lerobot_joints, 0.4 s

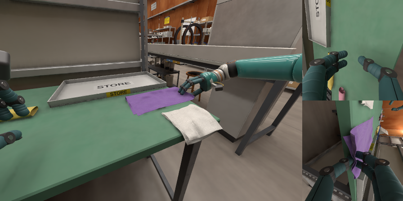R joints 41 55 -27 45 131 -83 -107, 524 -363 3, 24 87 -42, 1 43 90, 0, tips 0 -6 147, 12 12 148, -12 10 148. L joints 86 57 -84 138 -138 84 -72, 417 109 87, 61 -6 -79, -79 -6 -61, 22, tips 0 20 145, 12 -19 146, -12 -19 146. Torso joints 483. Base. Head -26 29. Camera 190 -40 206, 79 -38 -48, -44 -90 0
{"right_j1.pos": 41.3, "right_j2.pos": 55.3, "right_j3.pos": -26.6, "right_j4.pos": 44.7, "right_j5.pos": 130.7, "right_j6.pos": -82.9, "right_j7.pos": -107.0, "right_grip.pos": 0, "right_thumb_x.pos": 0.0, "right_thumb_y.pos": -5.8, "right_thumb_z.pos": 147.2, "right_index_x.pos": 11.5, "right_index_y.pos": 12.0, "right_index_z.pos": 148.1, "right_middle_x.pos": -11.5, "right_middle_y.pos": 9.5, "right_middle_z.pos": 148.2, "left_j1.pos": 86.2, "left_j2.pos": 56.6, "left_j3.pos": -84.3, "left_j4.pos": 138.2, "left_j5.pos": -138.1, "left_j6.pos": 83.9, "left_j7.pos": -71.6, "left_grip.pos": 18, "left_thumb_x.pos": 0.0, "left_thumb_y.pos": 20.4, "left_thumb_z.pos": 145.1, "left_index_x.pos": 11.5, "left_index_y.pos": -19.0, "left_index_z.pos": 146.4, "left_middle_x.pos": -11.5, "left_middle_y.pos": -19.4, "left_middle_z.pos": 146.0, "t1.pos": 483.0, "forward.pos": 0.0, "left.pos": 0.0, "turn_left.pos": 0.0, "pan.pos": -25.9, "tilt.pos": 28.5}

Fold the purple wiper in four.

{"right_j1.pos": 41.3, "right_j2.pos": 55.4, "right_j3.pos": -26.5, "right_j4.pos": 44.8, "right_j5.pos": 130.6, "right_j6.pos": -82.8, "right_j7.pos": -106.9, "right_grip.pos": 0, "right_thumb_x.pos": 0.0, "right_thumb_y.pos": 8.7, "right_thumb_z.pos": 140.0, "right_index_x.pos": 11.5, "right_index_y.pos": -0.2, "right_index_z.pos": 143.0, "right_middle_x.pos": -11.5, "right_middle_y.pos": -1.1, "right_middle_z.pos": 143.2, "left_j1.pos": 86.3, "left_j2.pos": 56.6, "left_j3.pos": -84.2, "left_j4.pos": 138.2, "left_j5.pos": -138.0, "left_j6.pos": 83.9, "left_j7.pos": -71.6, "left_grip.pos": 18, "left_thumb_x.pos": 0.0, "left_thumb_y.pos": 21.1, "left_thumb_z.pos": 145.1, "left_index_x.pos": 11.5, "left_index_y.pos": -18.9, "left_index_z.pos": 146.4, "left_middle_x.pos": -11.5, "left_middle_y.pos": -19.9, "left_middle_z.pos": 146.0, "t1.pos": 482.8, "forward.pos": 0.2, "left.pos": -0.1, "turn_left.pos": 0.0, "pan.pos": -25.7, "tilt.pos": 28.5}
